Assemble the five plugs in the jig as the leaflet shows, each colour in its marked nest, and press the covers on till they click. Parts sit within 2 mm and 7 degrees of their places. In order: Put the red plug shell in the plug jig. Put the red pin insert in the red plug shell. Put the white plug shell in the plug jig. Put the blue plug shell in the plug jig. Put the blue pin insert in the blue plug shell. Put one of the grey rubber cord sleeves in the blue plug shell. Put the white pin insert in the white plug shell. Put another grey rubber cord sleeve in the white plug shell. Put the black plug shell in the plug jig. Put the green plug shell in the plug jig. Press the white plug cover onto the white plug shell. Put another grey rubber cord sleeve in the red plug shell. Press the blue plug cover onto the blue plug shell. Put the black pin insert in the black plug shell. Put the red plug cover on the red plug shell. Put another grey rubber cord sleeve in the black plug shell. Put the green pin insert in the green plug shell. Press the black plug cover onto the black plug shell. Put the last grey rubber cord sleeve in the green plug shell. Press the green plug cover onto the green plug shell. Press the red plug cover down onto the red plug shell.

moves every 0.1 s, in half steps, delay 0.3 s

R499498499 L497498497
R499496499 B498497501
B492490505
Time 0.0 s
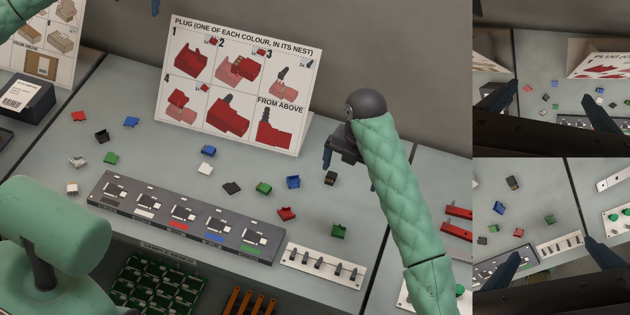C546 R580823549500600500586500449110e612822440 L448800675500600500586500449110e347799621

R498496496 B484480510
B477470514
B471462518
B465455522
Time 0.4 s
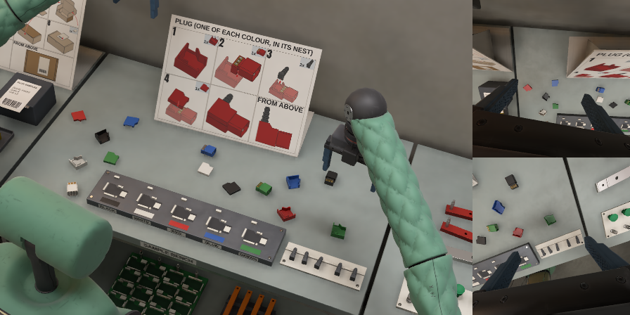C546 R580824549500600499586500450110e613822439 L447801673500600499586500450110e346799618

B461450524
B459446525
B461448524
B462451523
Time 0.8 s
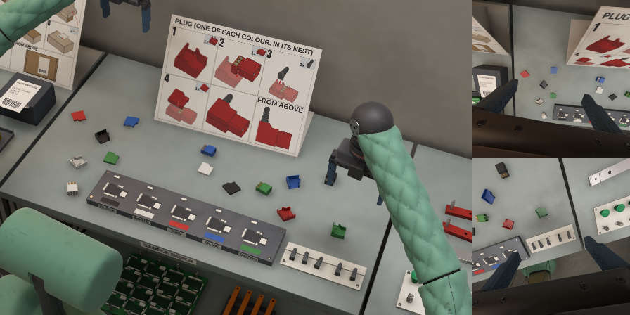C546 R583823537500600500589500454110e620822431 L443800653500600500589500455110e345799597

B465455521
B469460519
B477471514
B484479510
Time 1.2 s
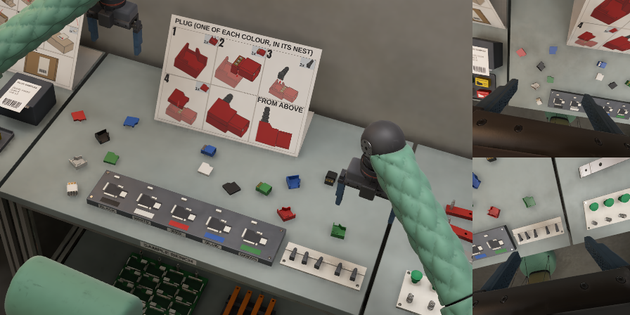C546 R587823524500600500592500461110e631822421 L439800630500600500592500461110e345799567

B492490504
hold
hold
hold
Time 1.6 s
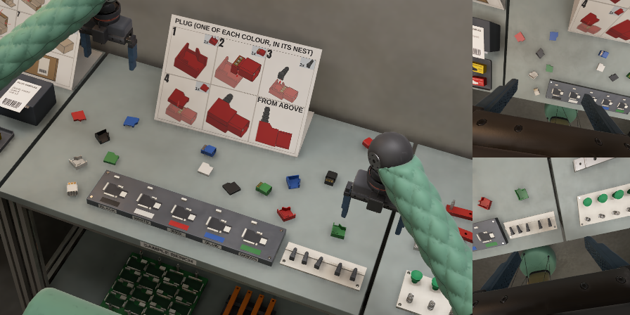C546 R589823517500600500593500464110e638822415 L437800617500600500593500464110e346799548

hold
L501492493
hold
hold
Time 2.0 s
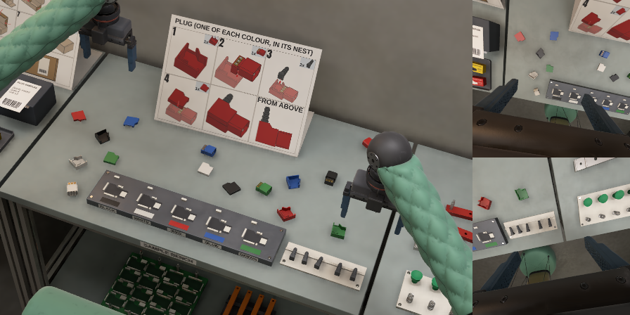C546 R589823517500600500593500464110e639822414 L437801618500600500593500464110e346799547

hold
hold
hold
L515496489500502500460e519486503
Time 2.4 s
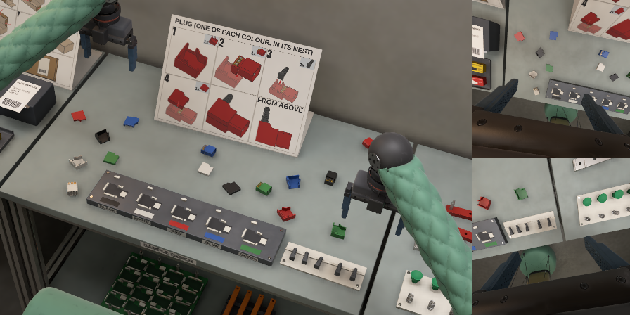C546 R589823516500600500593500464110e639822414 L437800617500600500593500464110e346799547

L536500481500504500460e523470499
L562514469500508500460e528456495
L578532463500512500460e532458497
L589542456500516500479e543478509
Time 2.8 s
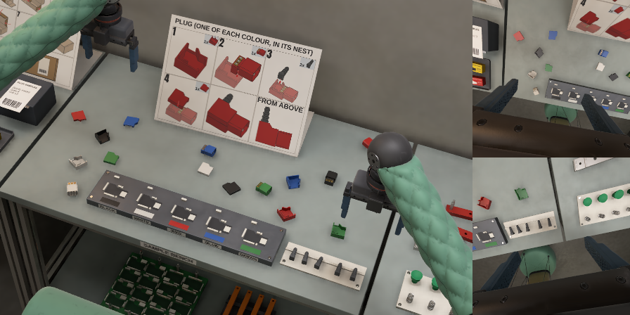C546 R589823517500600500593500464110e639822414 L439801616500600500593500464102e347798547

L595550453501520499500e549502520
L595552456501520499500e555516525
L595552456499518499500e561520527
L595550453499518499500e567518527
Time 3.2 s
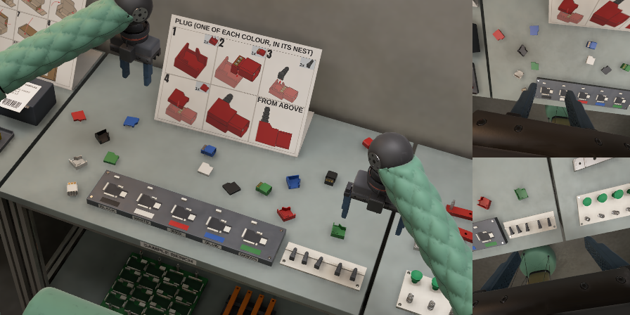C546 R589823516500600500593500464110e639822414 L456808608499600500589501455049e351789546

L596548452500520500500e568520526
L596548452501520499500e575522527
L596548454500518497500e575522524
L595548456499518499500e579522522
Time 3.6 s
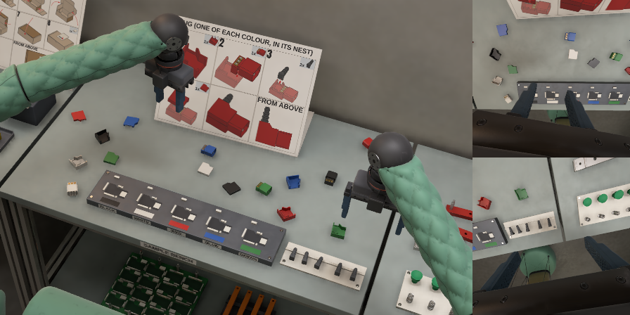C546 R589823517500600500593500464110e639822414 L477819599499600500582501443049e361791550

L595548453500520500500e583522520
L598546453501520499500e588522519
L598546453501518499500e590524516
L598546453499518499500e597526514
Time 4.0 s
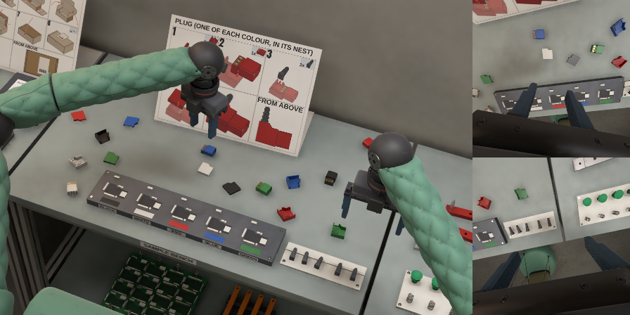C546 R589823517500600500593500464110e639822414 L498830589499600500573500432049e375794553

L595546453499520499500e596528510
L598548453499520499500e598530507
L598550453501520499500e598530504
L592552456501518499500
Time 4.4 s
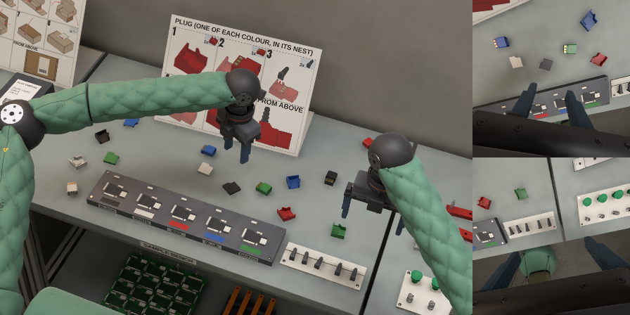C546 R589823516500600500593500464110e639822414 L518840579499600500563500422049e392797556

L585560458501518499500
L573570463500518500500
L554570473501514499500
L532560482500510497500e544558504
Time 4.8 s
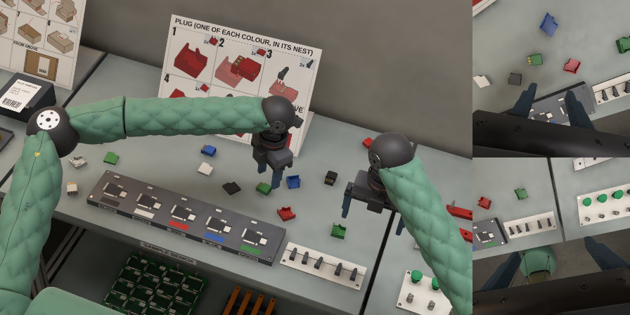C546 R589823516500600500593500464110e638822414 L539852569500600500552500414049e410802556

L512544492
L503522497
hold
hold
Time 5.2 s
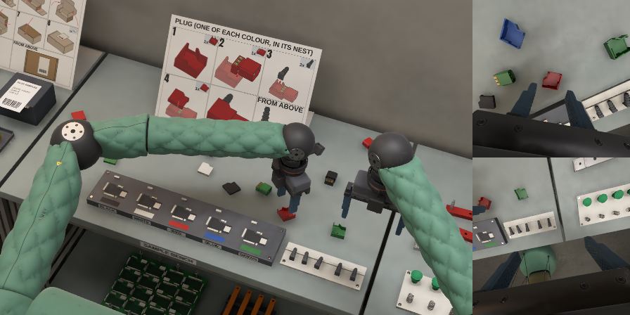C546 R589823517500600500593500464110e638822415 L549866564500600500543500410049e422811556

hold
hold
hold
L496496499
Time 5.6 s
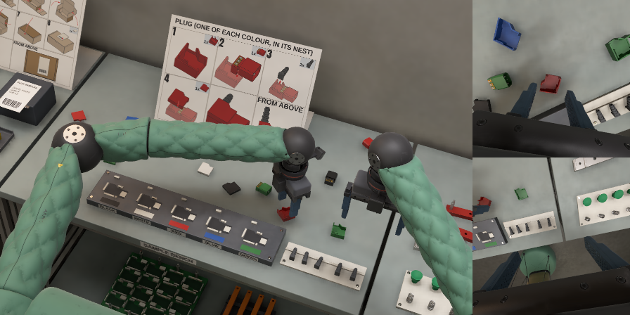C546 R589823516500600500593500464110e638822414 L550868564500600500543500410049e422814557

L494494498
hold
hold
hold
L499508501
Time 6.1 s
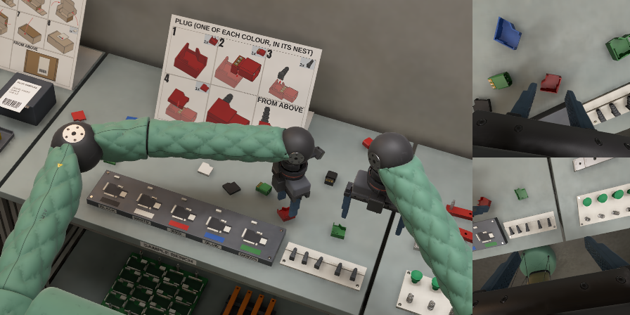C546 R589823517500600500593500464110e638822415 L549868564500600500543500410049e422814557

L499518501
L499526501
L497526500501500501500
L497522500
L499516499500500500473
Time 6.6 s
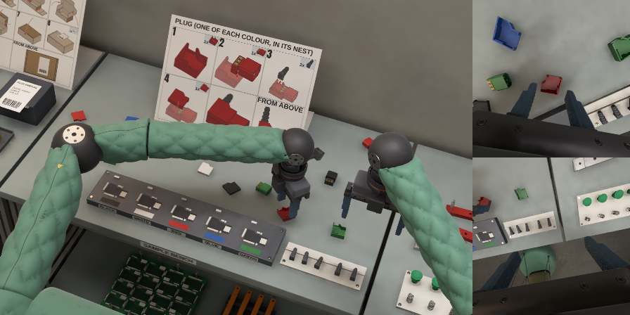C546 R589823516500600500593500464110e638822415 L549870564500600500543500410049e422815557

hold
hold
hold
hold
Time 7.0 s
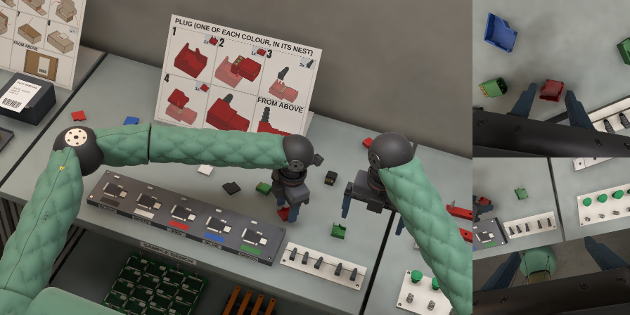C546 R589823517500600500593500464110e638822415 L549875565500600500543500410049e423818557

hold
L496494499
L496480499
L494462498500502500500e508490497
L479440497500512500500e494478498
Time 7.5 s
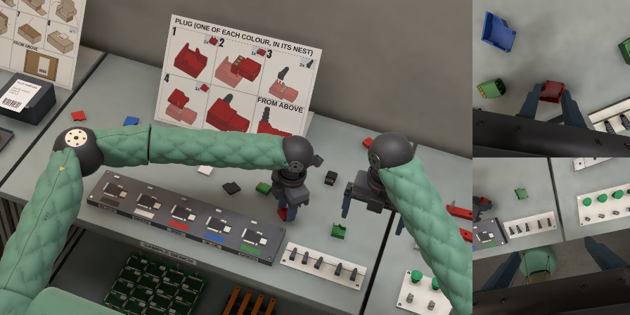C546 R589823516500600500593500464110e638822415 L549876564500600500543500410035e423818557

L454428494500524500500e470474500
L419440492500534500500e435484507
L390460491500538500500e409496510
L375476491500540500500e393506509
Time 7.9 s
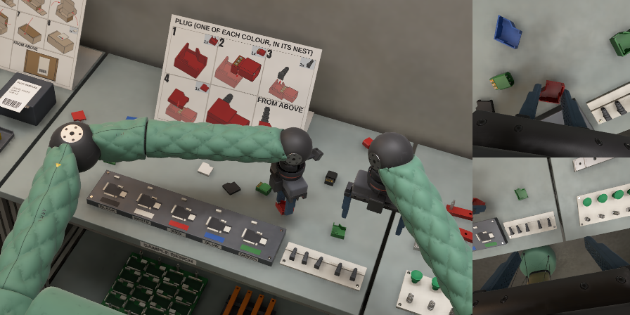C546 R589823517500600500593500464110e638822415 L546867564500600500538500407035e421814557

L372482488499542501500e391512505
L376486486499540501500e391512500
L376488486499540501500e392516495
L372488488499542501500e389516490
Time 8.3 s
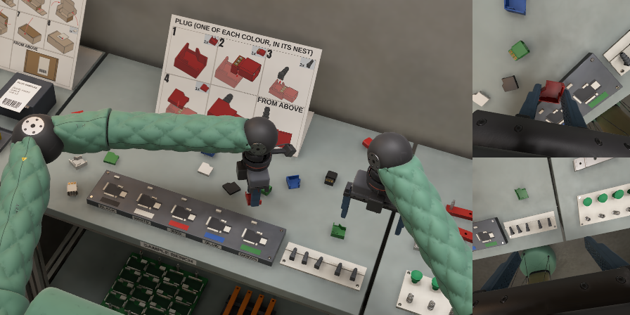C546 R589823517500600500593500464110e638822415 L524859563500600501511501401035e400811559

L373492489499542501500e390518486
L390512488499538501500e404526485
L407532490499534501500e421534486
L444544494499522501500
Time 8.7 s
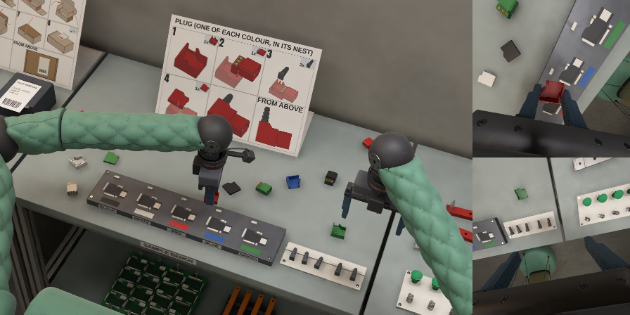C546 R589823516500600500593500464110e639822414 L498857561500600501481501402035e375812558

L476540497500512500500
L493530499500506500500
L497514500
hold
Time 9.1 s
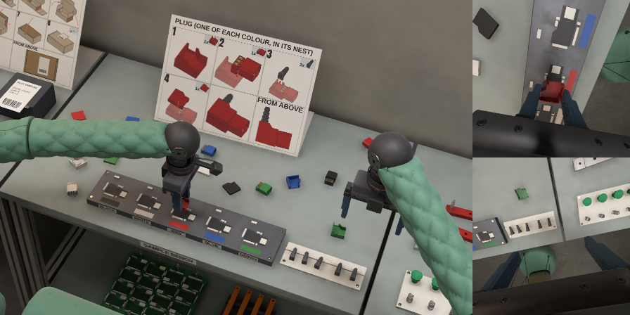C546 R589823516500600500593500464110e639822414 L483864560500600500462500408035e357817555

hold
hold
L499498499
hold
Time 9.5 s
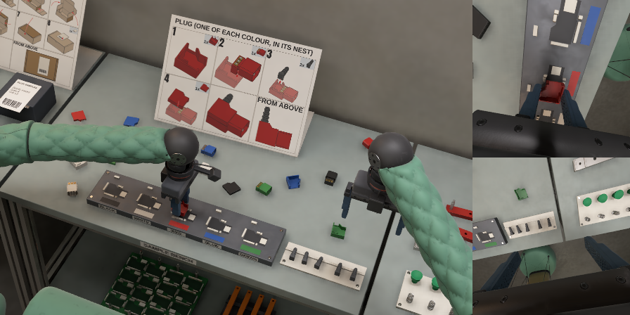C546 R589823517500600500593500464110e639822414 L482867560500600500460500408035e356819555

hold
hold
L500498497
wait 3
L496500499
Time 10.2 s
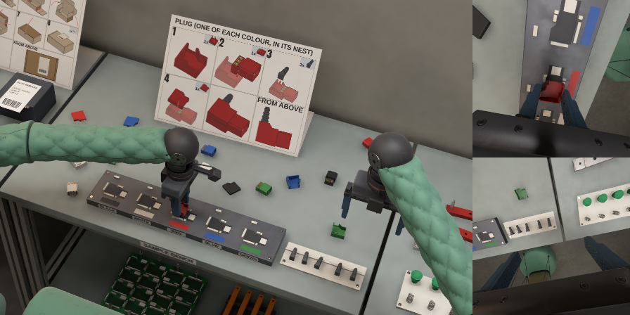C546 R589823517500600500593500464110e639822414 L483867560500600500460500408035e356820555

L496504502
L496506502
L497508500
L496508499
L497506497
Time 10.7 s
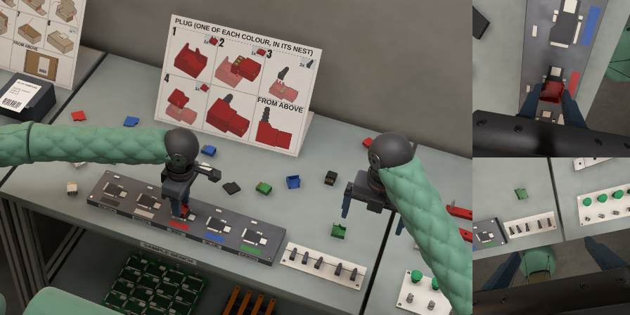C546 R589823516500600500593500464110e639822414 L483868560500600500460500408035e356820555

L497504497
hold
L496500499
hold
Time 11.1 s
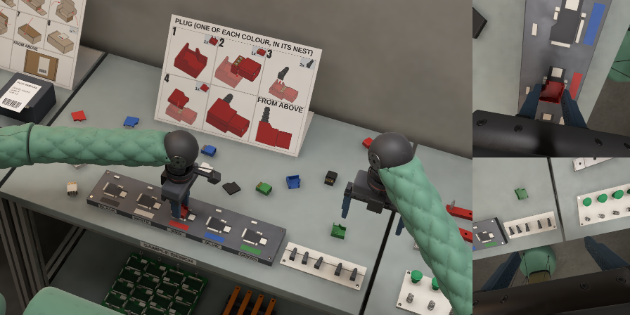C546 R589823516500600500593500464110e639822414 L482870560500600500460500408035e356821555

hold
L499498499
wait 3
R501494517500506500460e493488520 L497496497500500500514
R504494541499512501460e488468529 L496496499500500500510
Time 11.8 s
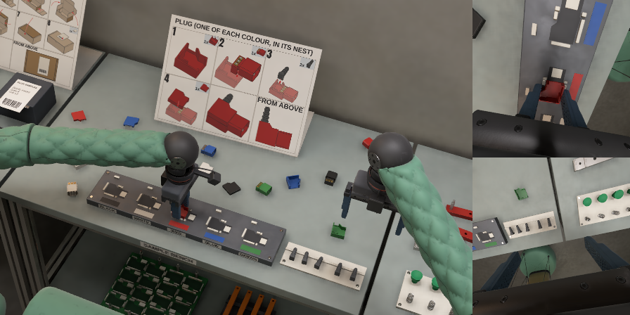C546 R589823517500600500593500464110e639822414 L482871560500600500460500408035e356821555

R508504569496530502460e481452542
R513520588495546503460e475438550
R515532604493558505468e467434562 L499498499
R517536611493564505500e462458579 L499496499
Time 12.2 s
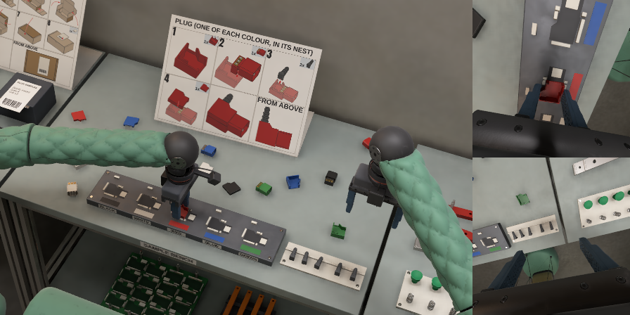C546 R590823522499600499591500458083e638819416 L482871560500600500460500408045e356821555

R516536615495564506500e462492592 L499482499
R516540621496566507500e458508602 L497464497
R516538618498566506500e455512599 L490442502500492500500
R516536618498566506500e450516602 L478424510500484500500
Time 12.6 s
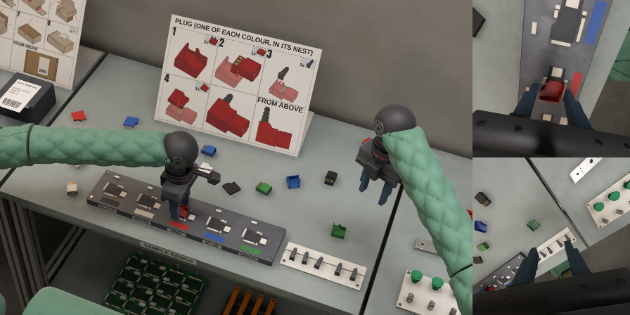C546 R594830544494600494566500425040e632807427 L482870560500600500460500408045e356821555

R515534622499568507500e443518607 L448430526500474500500
R515534622501566508500e438522606 L419452543501466499500
R513534624501566508500e431524605 L400474556500460500500
R515534625503566508500e424526607 L395488559500458500504
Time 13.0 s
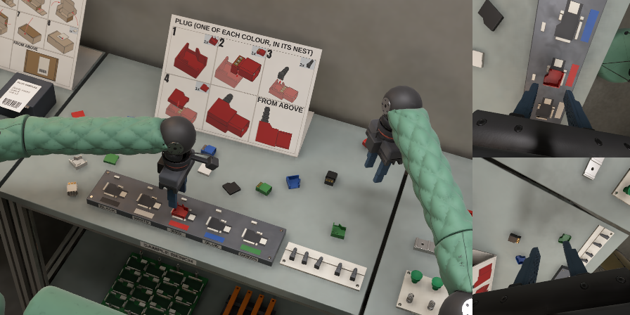C546 R599838569486599496524499403040e624808446 L479858562500600500467500406045e355816554

R517534622503566508500e416528604 L399500557500460500500
R519538624505568510500e403532612 L397502559500460500500
R519542621506566508500e391534614 L400500556500460500500
R520550614507564507500 L399500557500460500500
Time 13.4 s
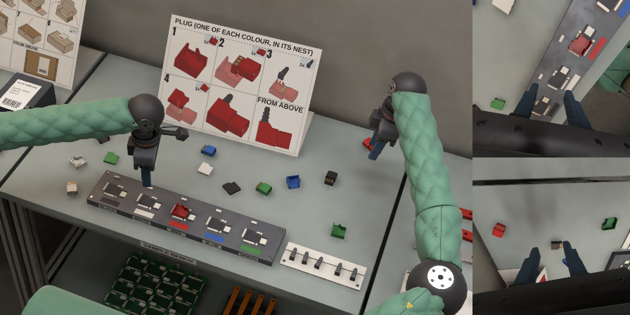C546 R603846596479598504477499403040e612810464 L459854574500600500495500400045e339815548

R514560593507560504500 L399500557501460501500
R510566567506552502500 L400502556501462501500e457514473
R508562536506534502500 L401506554501462501500e462512474
R504548514504518501500 L405512553500460500500e463518475
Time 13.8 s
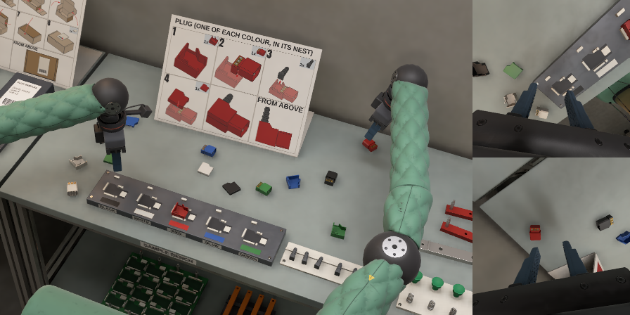C546 R607854618478596516440499420040e594815485 L441855586500600500521500402049e324818540

R504528498503508500500 L423534542500464500500e476520484
L442550532501470501500
L467552519501480501500
L488540508501488501500
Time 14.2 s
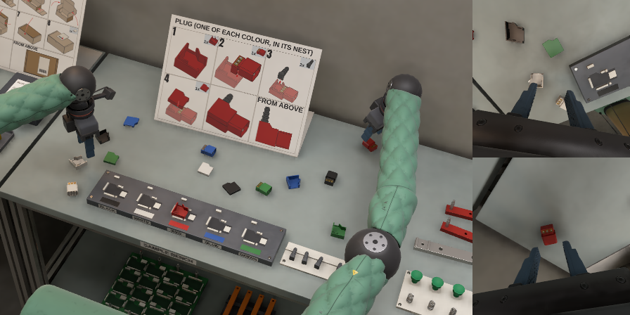C546 R610867629481595524421500439040e587822492 L418858599501600500551499414049e313821533

L499520499
L501504496
hold
hold
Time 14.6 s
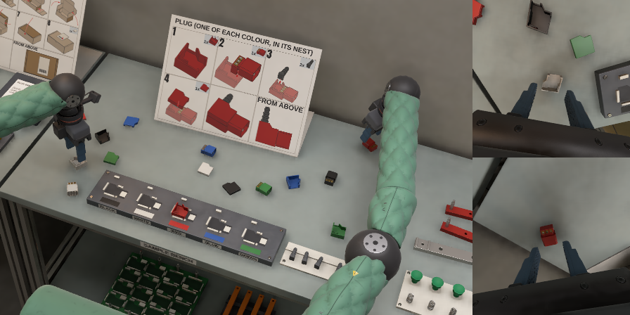C546 R609868629482595524420500440040e587823492 L412867603500600500561500421049e308824530

hold
L501496499
L504494498
hold
hold
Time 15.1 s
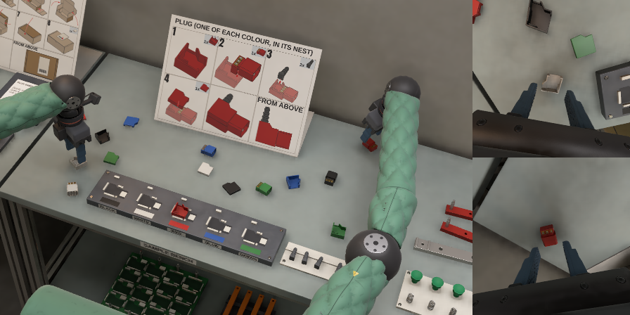C546 R609868629482595524420500440040e587823492 L412868603500600500562501421049e308825530

hold
R500508494
R501518493
R501526493
R502524494
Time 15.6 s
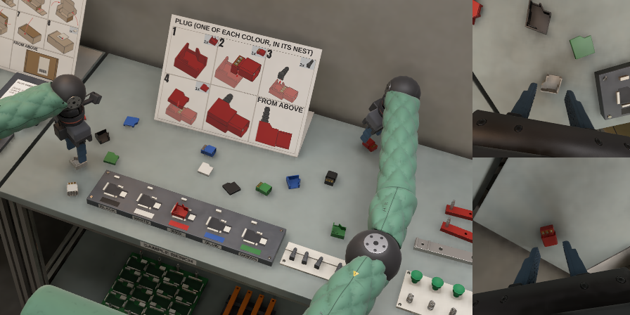C546 R609868629482595524420500440040e587823492 L412868603500600500562501421049e309825530

R500522494
R497516495500498500474
R498508493
hold
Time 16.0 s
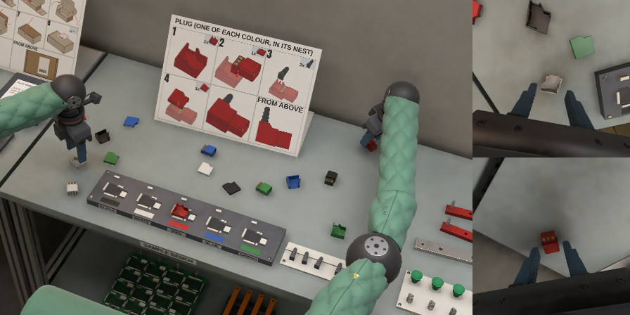C546 R610873629482595524420500440040e588826492 L412868603500600500562501421049e309825531

hold
R498494493
R498480493
R497462492500498500500
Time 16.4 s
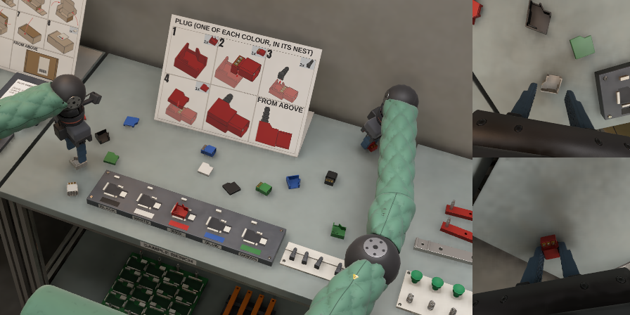C546 R610875629481595524421500439026e587827492 L412868603500600500562501421049e309825530

R481444483501482501500
R461434471501462501500
R441442458500444500500e490480502
R423456448500432500500e500486500
